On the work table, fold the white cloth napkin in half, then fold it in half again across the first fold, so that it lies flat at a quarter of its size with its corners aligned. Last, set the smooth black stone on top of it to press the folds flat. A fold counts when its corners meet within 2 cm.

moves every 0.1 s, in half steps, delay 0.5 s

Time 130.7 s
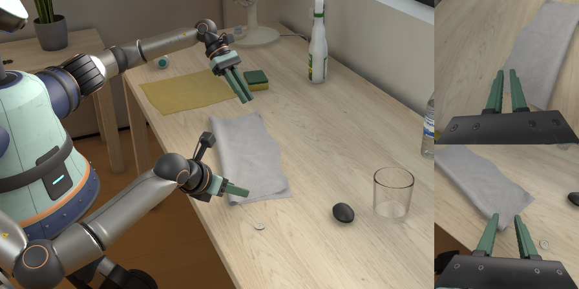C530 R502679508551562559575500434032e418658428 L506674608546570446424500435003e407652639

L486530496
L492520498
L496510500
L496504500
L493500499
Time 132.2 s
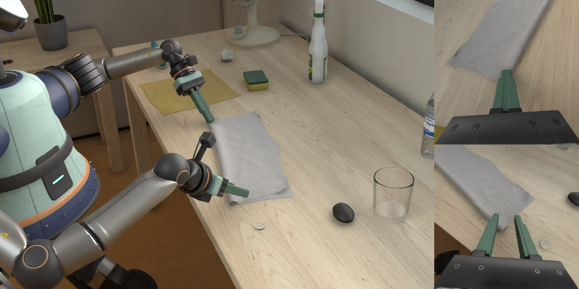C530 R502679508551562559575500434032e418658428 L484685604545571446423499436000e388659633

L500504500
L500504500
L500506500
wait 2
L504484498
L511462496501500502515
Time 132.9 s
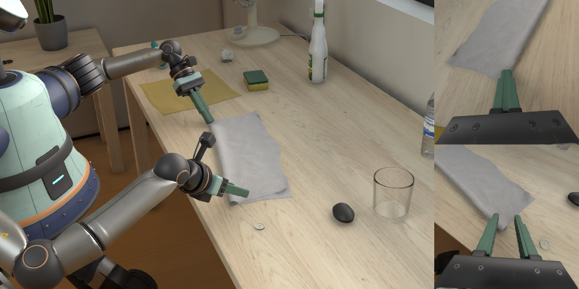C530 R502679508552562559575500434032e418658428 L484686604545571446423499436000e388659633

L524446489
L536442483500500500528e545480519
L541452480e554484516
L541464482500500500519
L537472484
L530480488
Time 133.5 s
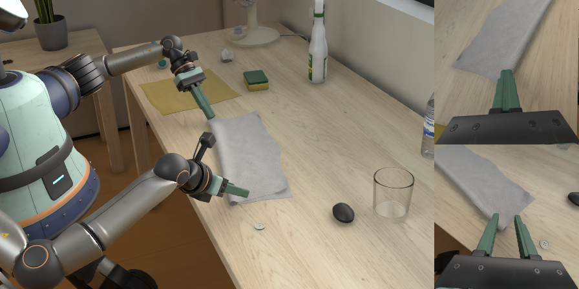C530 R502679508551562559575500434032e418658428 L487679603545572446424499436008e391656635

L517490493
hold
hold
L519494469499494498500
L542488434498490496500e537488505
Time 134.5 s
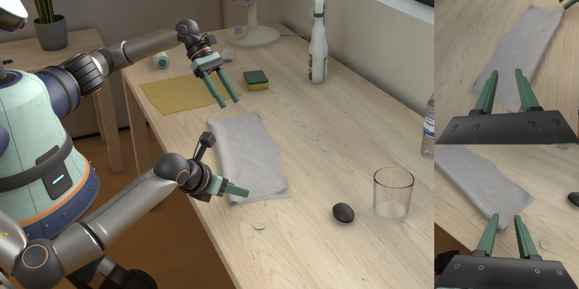C530 R502679508551562559575500434032e418658428 L502668592547571448426500433036e408649639

L548494378499482498503
L541500375499482498500
L535504372500484500500
L527512374501484502500e616440407
L523520378502484504500e605450392
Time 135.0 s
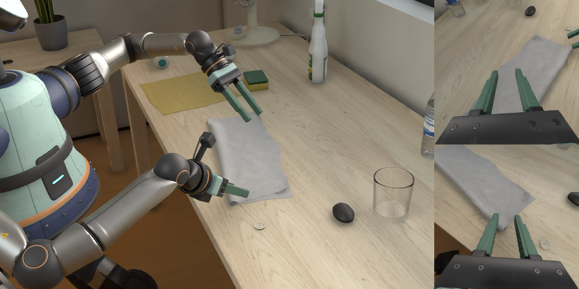C530 R502679508552562559575500434032e418658428 L517664562558568455438500422036e433636638

L518534390502484504500e588466393
L511552412501488502500
L508558443500492500500
L505554472
L503534489500498500500
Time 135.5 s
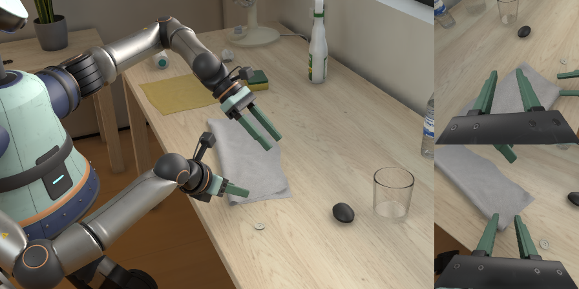C530 R502679508552562559575500434032e418658428 L526666527563569465451501413039e464621615

hold
hold
hold
hold
hold
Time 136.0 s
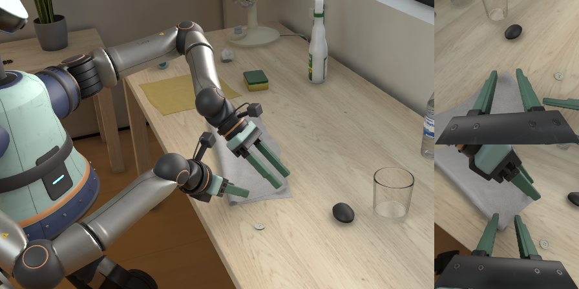C530 R502679508551562559575500434032e418658428 L528679513565570469457501410039e475623600

R500502500 L499502503
R500506500 L499508503
R501510502 L500512500
R503510501 L500512500
R501510502 L501510502
R501510502 L499510503
R501510502 L499512503
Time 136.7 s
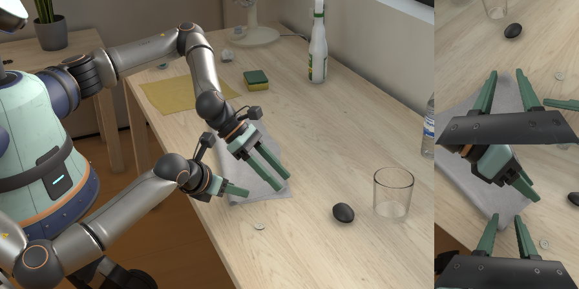C530 R502679508551562559575500434032e418658428 L528679514565570469457501410039e475623600

R500510500 L498512501
R500510500 L500512500
R500512500 L500512500
R500512500 L500512500
R500510500 L500510500
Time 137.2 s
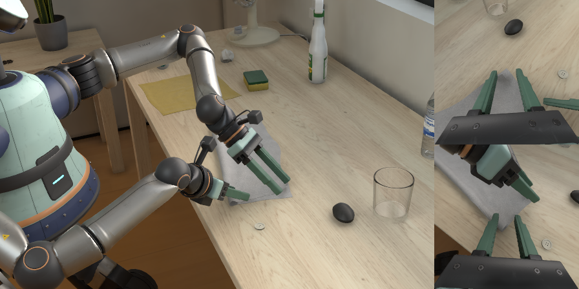C530 R503682508551562559575500434032e418659429 L528682514565570470457501410039e475624600

R500512500 L500512500
R500498500 L500500500
hold
hold
hold
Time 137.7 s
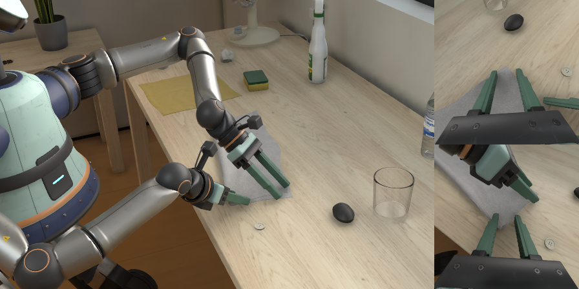C530 R503685508552562559575500434032e417661429 L528685514565570469457501410039e475626600

hold
R500500500
hold
R500504500 L500504500
R500506500
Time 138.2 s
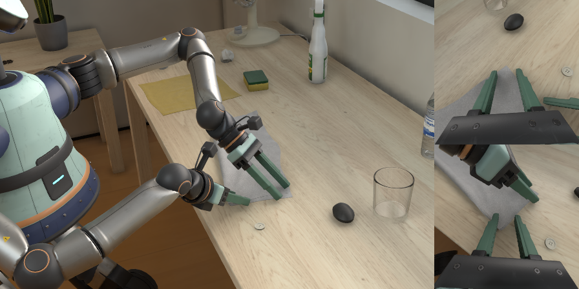C530 R502685508551562559575500434032e417660429 L528685514565570470457501410039e475626600

R500508500 L500506500
R500510500
hold
hold
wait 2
L500508500
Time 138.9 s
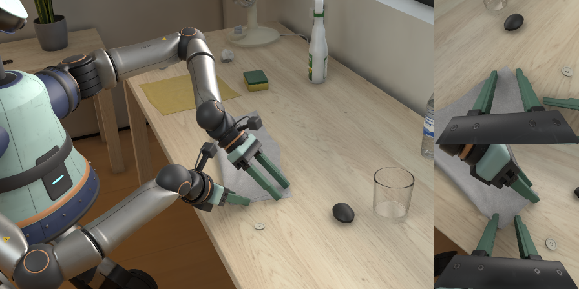C530 R502685508552562559575500434032e417661429 L528685514565569470457501410039e475626600

R501510497498500501468 L500508500499500503461
hold
R501510497
hold
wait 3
L501510502
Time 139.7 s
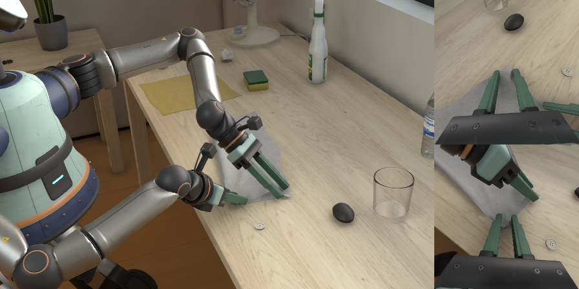C530 R502685509552561560575500434010e417661429 L528685514565569469457501410019e475626600

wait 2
R499492498 L501492502
R499474498 L501474502
R500452500 L503450501
R498444501 L503444501
R500462500 L503462501
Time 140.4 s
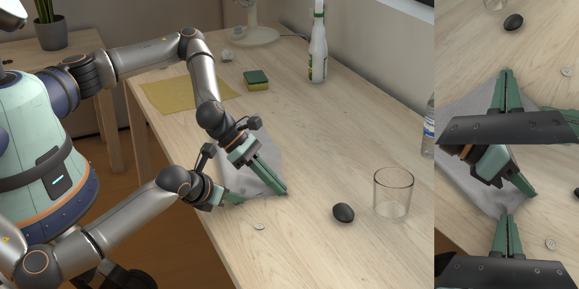C530 R503685508552561559575500434002e417661429 L528685514565569469457500410002e475626600

R500488500
hold
hold
hold
hold
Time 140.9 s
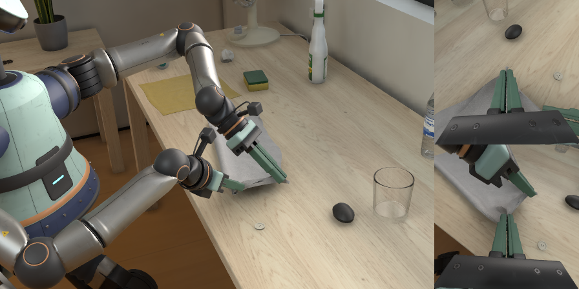C530 R503675508552562559575500434002e419656429 L528675514564570469457500410002e474622601

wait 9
R500470491 L501468490
R503440480502498499500 L504434477501500497500e504468482
R505422463505498497500 L506410460500500496500e507454467
R507420451507498496500 L507404451497500495500
R507412451507496496500 L509396450497500495500
R505406463504498495500 L507392462
